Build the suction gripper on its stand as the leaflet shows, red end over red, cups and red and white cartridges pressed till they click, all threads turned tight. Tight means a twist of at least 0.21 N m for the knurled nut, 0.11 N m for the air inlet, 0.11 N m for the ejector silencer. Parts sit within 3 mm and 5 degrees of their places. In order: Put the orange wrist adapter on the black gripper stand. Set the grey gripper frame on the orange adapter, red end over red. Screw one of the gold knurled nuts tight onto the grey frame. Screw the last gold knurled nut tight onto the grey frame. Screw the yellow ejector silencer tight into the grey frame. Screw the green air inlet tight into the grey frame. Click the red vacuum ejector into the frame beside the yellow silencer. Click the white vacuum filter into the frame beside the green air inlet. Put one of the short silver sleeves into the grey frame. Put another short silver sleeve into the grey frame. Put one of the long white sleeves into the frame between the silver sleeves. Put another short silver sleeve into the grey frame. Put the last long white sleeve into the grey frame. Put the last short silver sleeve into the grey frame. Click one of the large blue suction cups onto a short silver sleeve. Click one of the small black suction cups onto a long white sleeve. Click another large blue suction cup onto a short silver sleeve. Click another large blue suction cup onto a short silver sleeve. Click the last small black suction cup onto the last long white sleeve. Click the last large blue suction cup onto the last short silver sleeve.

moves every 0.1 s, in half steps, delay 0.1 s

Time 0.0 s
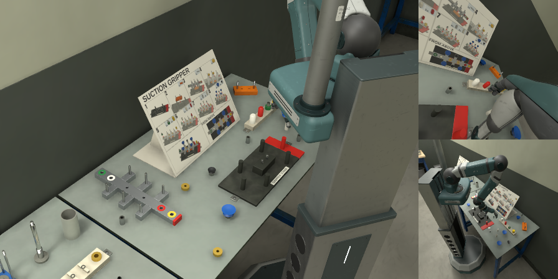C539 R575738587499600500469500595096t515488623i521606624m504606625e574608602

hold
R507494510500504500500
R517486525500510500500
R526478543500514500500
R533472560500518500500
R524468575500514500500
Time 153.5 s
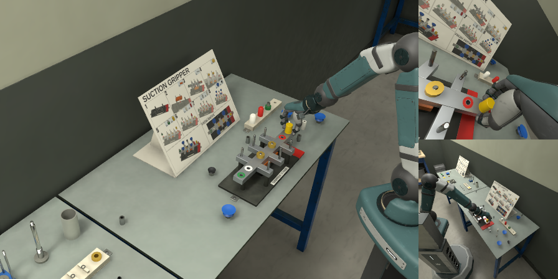C539 R584746579500600500452500588034t516525624i525574626m506574627e630629502

R480504564499502498500i498490499m500498499
R463502539500496500500m500501501
R463500496500492500500i500499500m500503501
R461498478501490502500i501501500
R460498476501490502500t506502500
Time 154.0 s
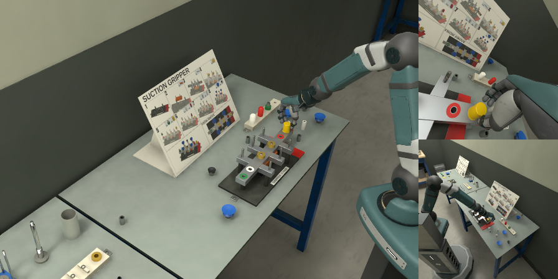C539 R581747587500600499452501588029t510523624i523567625m506568625e627632508

R490500456t509506500
R525500437t508509499
R540498463500504500500t502503500
R538500503500508500500t499501500
R543504522499510498500t498499500m499492498
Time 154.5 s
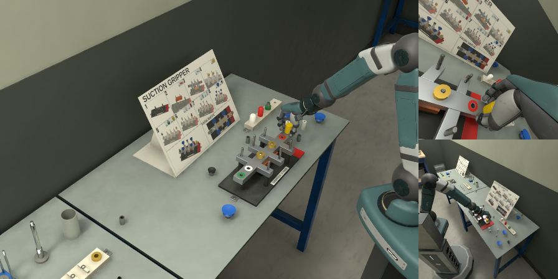C539 R581746577500600501449499586032t518526624i524568625m507576627e629630502

R544502523497512499500m499489498
R514502543m499490498
R480504564499502498500i497491499m500497499
R463502539500496500500m500501500
R463500496500492500500i499499500m500503501
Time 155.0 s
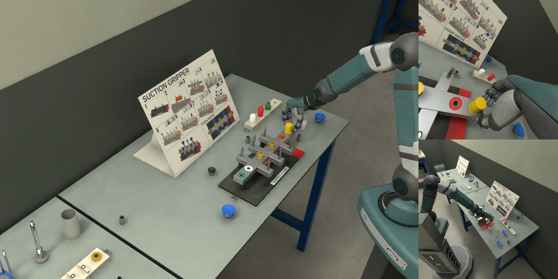C539 R584747587500600500455500589028t516524624i524569625m506566625e629632508

R461496478503490501500t501501500i500501500
R460498476501490502500t506502500
R490500456500494500500t509507500
R525500437t507510499
R540498463501504502500t502504500
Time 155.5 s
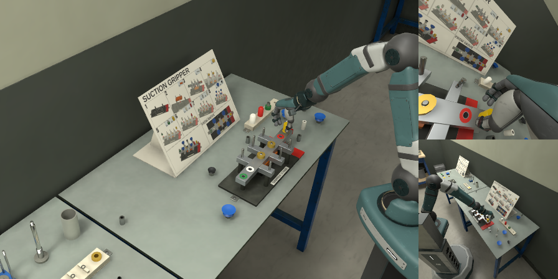C539 R577747582501600500448500585031t515522624i523569625m506569626e627632506

R538500503500510500500t499500500m500498499
R542504520497512499500m499492497
R543502522499510498500m499489497
R514502543499506498500t499499500m499490497
R480504564i498490499m500497500
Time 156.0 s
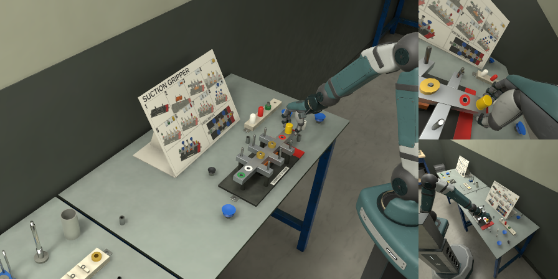C539 R586747580500600501454499589033t516525624i525577626m506570625e631630503

R465502541500496500500m500501501
R463500496500492500500i500499500m500503501
R461498478501490502500
R460498476501490502500t506502500
R490500456t509507500
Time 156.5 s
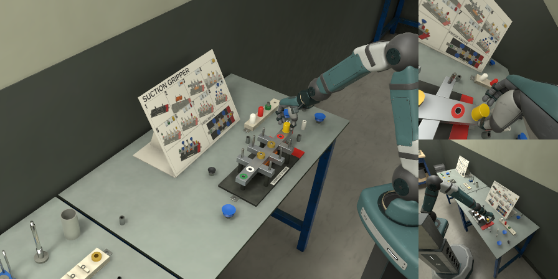C539 R579747586500600500450500587034t508519624i524568625m506568625e627633508

R525500437t507510499
R540498463500504500500t502504500
R538500503500508500500t499500500
R543504522497512499500m499491498
R543502522497512499500m499489498
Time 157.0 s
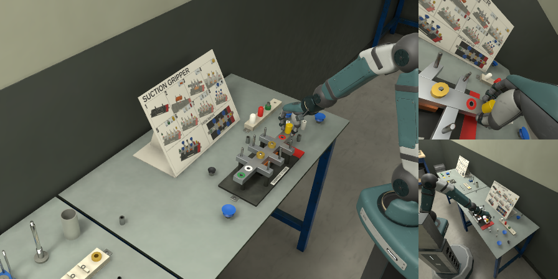C539 R582747578500600501450499587032t517526624i524568625m507577627e630630502

R514502543m500490498
R480504564i498491499m500498500
R463502539500496500500m500501500
R463500496502492499500i500499500m500503501
R461498478502490499500m500502500
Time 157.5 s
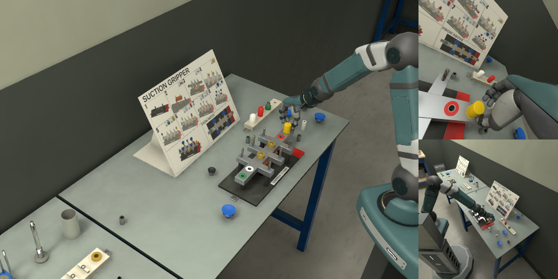C539 R582747588500600499454501589028t514524624i524568625m506567625e628633509

R461500481500492500500i500501500
R497500485501500502500t509506500
R535498484501506502500t508510499
R534498487t504508499
Rt500502500
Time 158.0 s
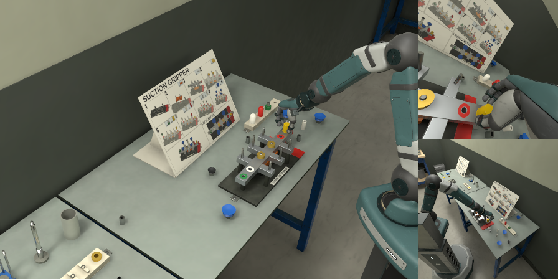C539 R580747583500600500451500587030t517524625i524569625m506569625e628631506

Rt498499500
Rt497498500
R501500494
R494500473500496500500t499499500
R492502455500492500500
